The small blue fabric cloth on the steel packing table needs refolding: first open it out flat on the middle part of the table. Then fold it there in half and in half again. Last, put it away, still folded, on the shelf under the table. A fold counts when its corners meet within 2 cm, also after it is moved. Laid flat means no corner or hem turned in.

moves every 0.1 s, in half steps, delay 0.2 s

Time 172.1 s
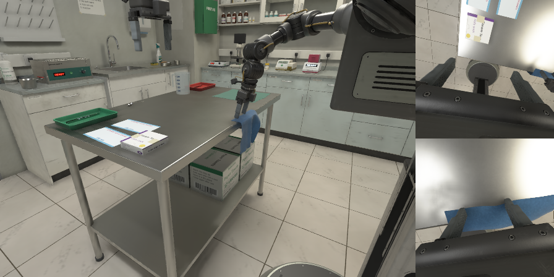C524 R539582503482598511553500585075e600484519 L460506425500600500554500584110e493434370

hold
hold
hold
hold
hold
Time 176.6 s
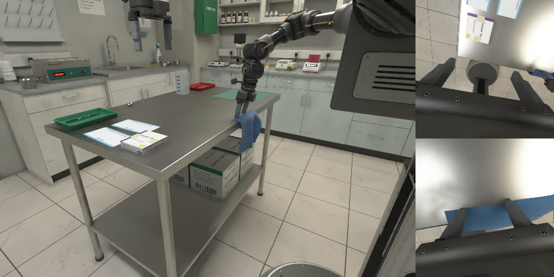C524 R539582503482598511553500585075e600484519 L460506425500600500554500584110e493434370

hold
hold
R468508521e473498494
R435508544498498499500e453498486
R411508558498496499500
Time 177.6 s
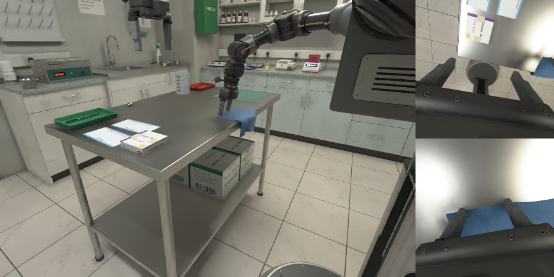C524 R518582517481598511550500586075e586484514 L460506425500600500554500584110e493435370

R409508562508500514500
R410508560508500514500
R411508558508500514500
R416502556508500514500
R446470536506500510500
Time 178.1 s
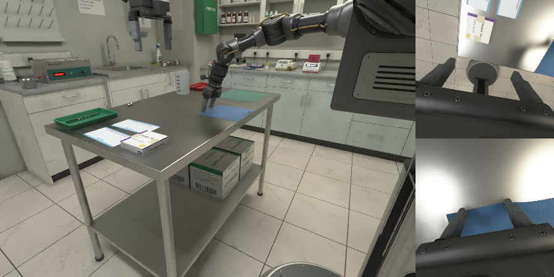C524 R497582531471594516550500587075e572489505 L460506425500600500554500584110e493434370

R482432513
R520404488497500496500e530418533
R551408466492502486500e533412527 Le500500500
R571414450487504479500
R583420441483504472500
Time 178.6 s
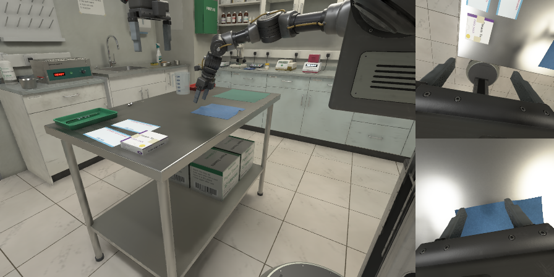C524 R490569535469593518550500587075e566486501 L460506425500600500554500584110e493434370

R587420438481504471500
R589422437481504471500
R592420437483504472500e530426503
R586422440483504472500e524420493
R559446459488504480500
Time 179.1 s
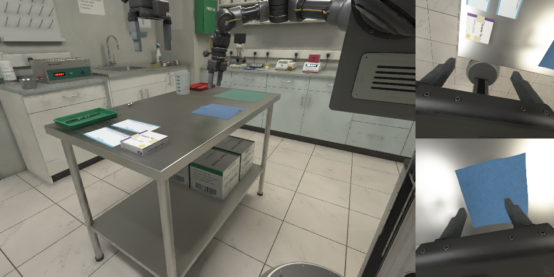C524 R510550521489599506553501585075e576468506 L460507425500600500554500584110e493434370

R526478482494502490500
R505500496
hold
hold
hold
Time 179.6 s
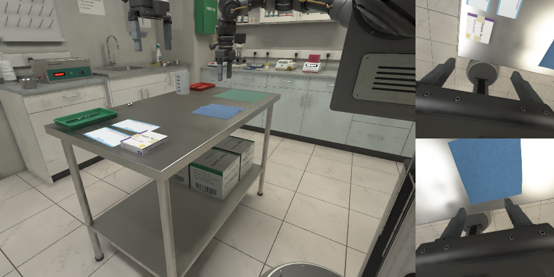C524 R520541515500600500554500584075e579457506 L460506425500600500554500584110e493434370

hold
R501498498
hold
hold
R501522507500470500495
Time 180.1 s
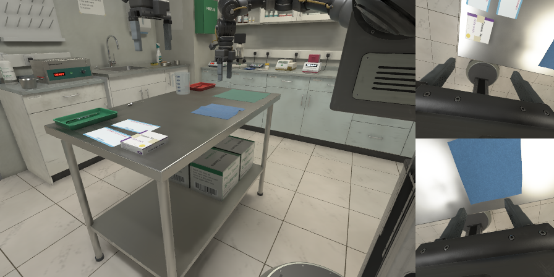C524 R520541515500600500554500584075e579457506 L460506425500600500554500584110e493434370

R499542513500438500500
R498556517500420500500
R495556518500418500500
R495556518500418500500
R497556519500418500500e487540502
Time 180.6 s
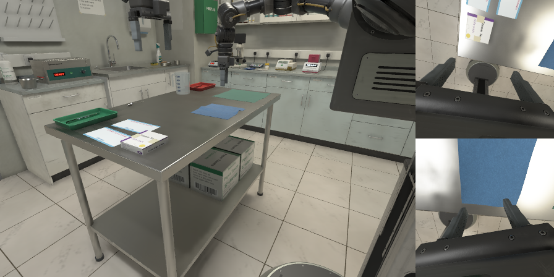C524 R520549517500600500517500598070e578460506 L460506425500600500554500584110e493434370

R497554519499420502500e489542503
R497556519500420500500e489548503
R497554519500418500500e488544500
R496556516502420501500e486546497
R498554517502428501500e489544496
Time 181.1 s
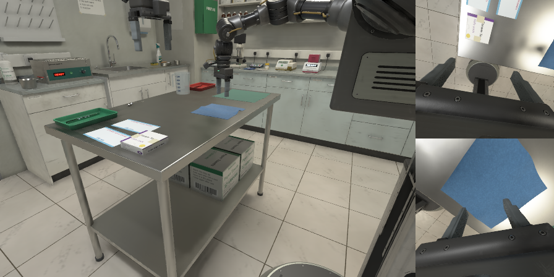C524 R519563522500600499451501587070e574469506 L460506425500600500554500584110e493434370

R498552512500442500500e488544498
R501550507500464500500
R499552502
R500552500
R501548498
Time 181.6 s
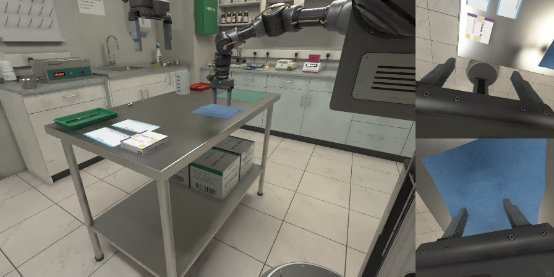C524 R518576525501600500416501554070e571480505 L460506425500600500554500584110e493434370

R520532488
R537512475
R553508466
R555506466
R554506468
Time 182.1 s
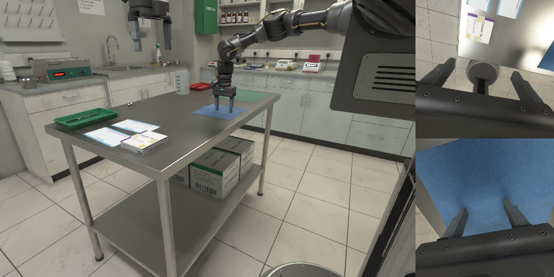C524 R522583522500600500416500554070e573485506 L460506425500600500554500584110e493434370

R550506468
R537506475
R522502485
R512474495
R506444497500500504500
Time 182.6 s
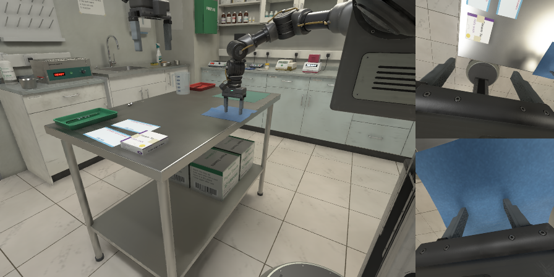C524 R533583515500600500416500554070e585483513 L460506425500600500554500584110e493434370

R511434488512500525500
R524444477524498548500e636488543
R535454467531498563500
R539458462532498570500
R538472460526496560500
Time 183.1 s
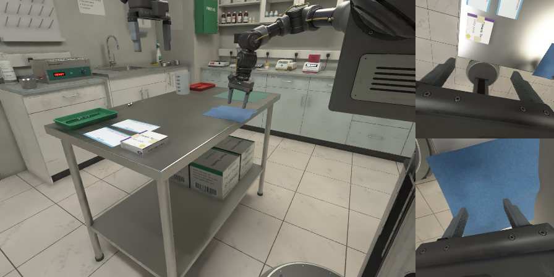C524 R536572512480597510418477552070e600478519 L460507425500600500554500584110e493435370

R537494461520496546500
R535506462516496536500
R536512463516496534500
R537512466515496531500
R533514473515496527500e591576472
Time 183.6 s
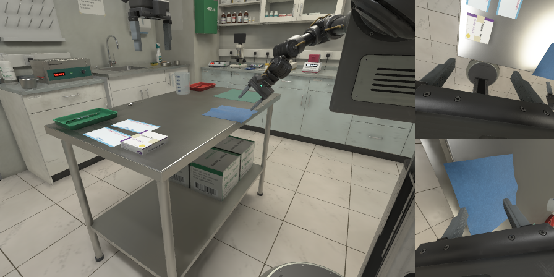C524 R546568503441576526436436541070e632488523 L460507425500600500554500584110e494435370

R528514479512496523500e569576470
R527516481512498523500e551578469
R527516481512498523500e533578470
R523534488513498518500
R513568493
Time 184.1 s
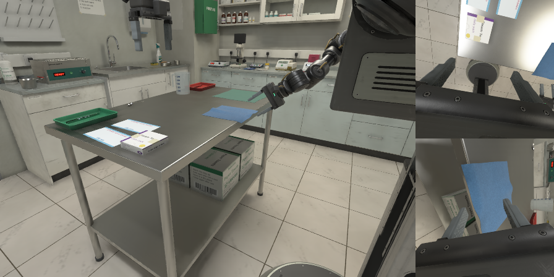C524 R554571496426559532450420533070e652505517 L460506425500600500554500584110e493434370

R504574497
R499546497501500503500
R498514499
hold
hold
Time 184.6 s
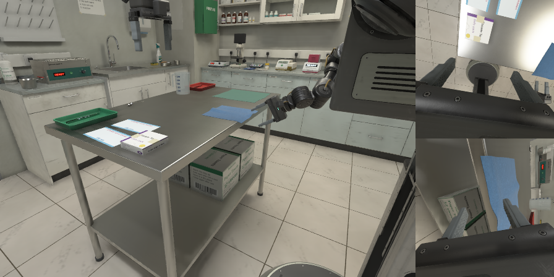C524 R556583495422553534455415529070e652519512 L460507425500600500554500584110e493435370

hold
hold
R497500501
R497500501
hold
hold
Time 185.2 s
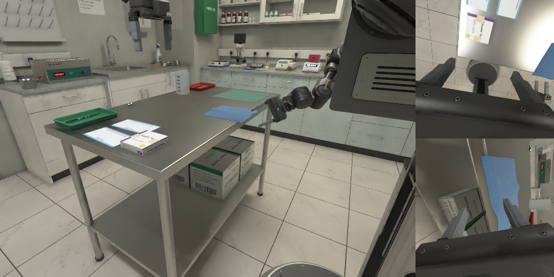C524 R556583495422552534456415529070e652520512 L460507425500600500554500584110e493435370

hold
R482500513
R464500524
R450500532
R455502528498500499460
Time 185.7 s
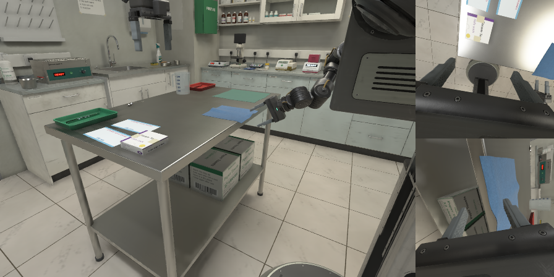C524 R554583497422552534456415529070e652519512 L460506425500600500554500584110e493435370

R471500520498500499460
R488498509500500500460
R500498500500500500460
R501498498500500500460
R501500498500500500466
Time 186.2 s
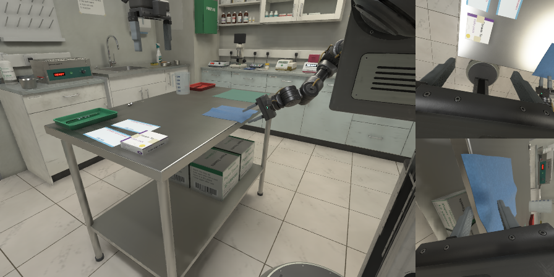C524 R546583502422552534456415529041e647517514 L460507425500600500554500584110e493435370

R500500500
hold
hold
hold
R501508498498500495500e493492505
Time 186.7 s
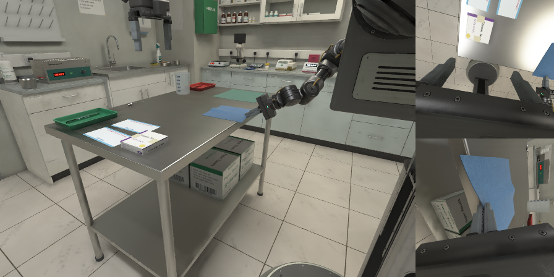C524 R546582502421551534457415529002e647517514 L460506425500600500554500584110e493434370

R497506496491498484500e483460518
R495502497481498471500e475428529
R496498498476498464500e463408534
R499494502476500461500e448406533
R502490505476500461500
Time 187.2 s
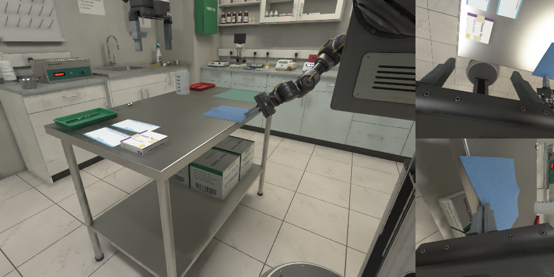C524 R545581501427562529448422534002e644511517 L461506425500600500554500584110e493434370

R498486508473500458500e420420520
R495484509469500449500
R493480512465502439500
R490478515460502432500
R484476516455502425500
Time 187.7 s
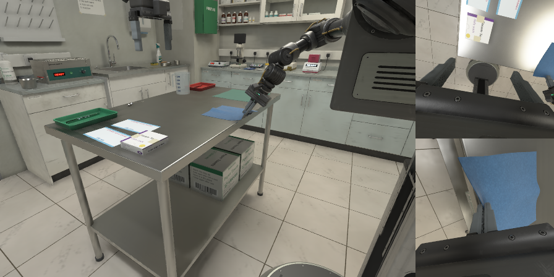C524 R544579502453587512425454547002e629492522 L461506425500600500554500584110e493434370

R479476513453500424500e327452466
R475476512457502433500e321456447
R474480513466502447500e329468428
R475482516471500454500e327490411
R468486521480500471500e354510408
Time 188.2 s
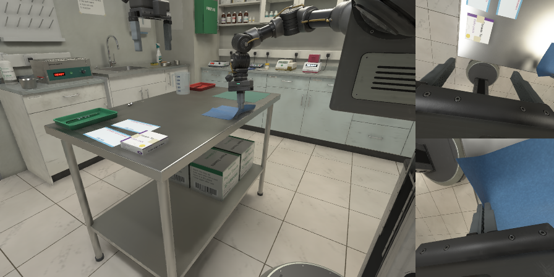C524 R540574506509597477418520553002e593479516 L460507425500600500554500584110e493434370

R458492522
R466496520501500498500
hold
hold
hold
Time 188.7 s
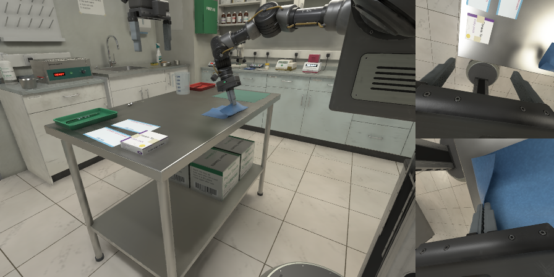C524 R532571511525591467423539550002e563480498 L460507425500600500554500584110e493435370

hold
hold
hold
R500500500
hold
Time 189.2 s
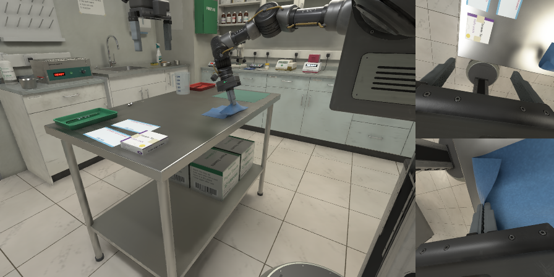C524 R532572511525591468422539550002e562481498 L460507425500600500554500584110e493435370

hold
hold
hold
hold
hold
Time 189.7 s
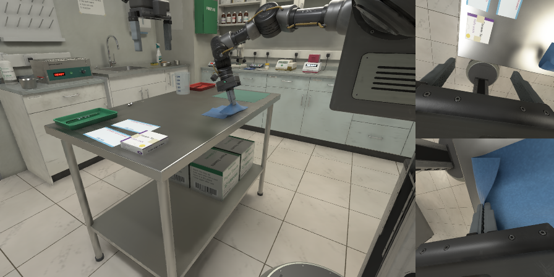C524 R532572511525591468422539550002e562481498 L460507425500600500554500584110e493435370

hold
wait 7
R476500514503500506500
R454502529508500514500
R443504537513502521500
R447504534517502523500
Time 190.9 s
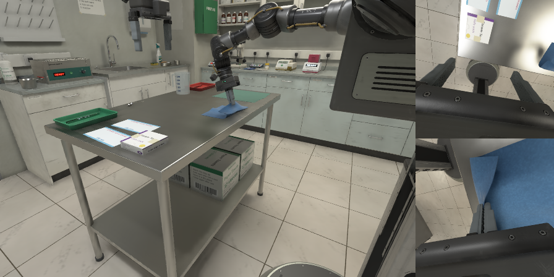C524 R529572513522592469421536550002e562481497 L460506425500600500554500584110e493435370

R452506533517502523500
R456510530515502522500e514514512
R458518530513502521500
R459526528512500520500
R460530526513500518500
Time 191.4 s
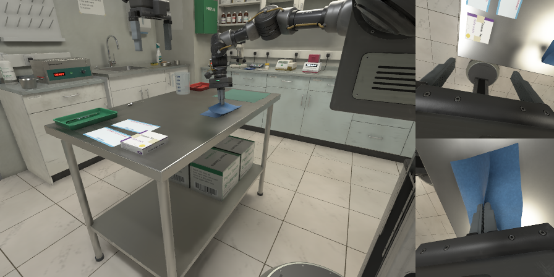C524 R517574520504598480418515555002e563483498 L461506425500600500554500584110e493435370

R464532524513500518518
R474520518513500518500
R485508510511498517528
R489496508508498511500
R490492506506498506500
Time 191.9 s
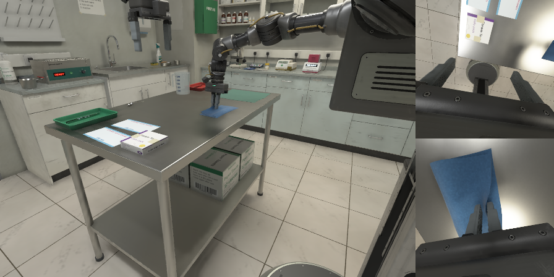C524 R509580526489599490417497555019e565488500 L460507425500600500554500584110e493434370

R490484506511500504500
R491470504519502503540
R500446500514506503540
R508430493506512501540
R517436489499534497540
